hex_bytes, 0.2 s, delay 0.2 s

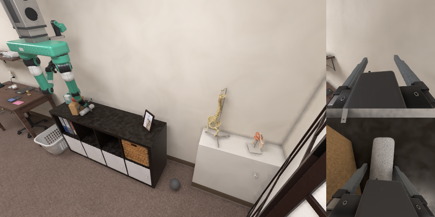R -957 1107 1572, 1 90 44, 92 17 -36, 80. L -1256 550 1816, -14 -17 97, 99 0 14, 80. Base. Camera 1904, -1 58 82, 100 1 0

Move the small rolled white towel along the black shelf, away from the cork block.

8008008008008008007D6800800800800800800000800800800
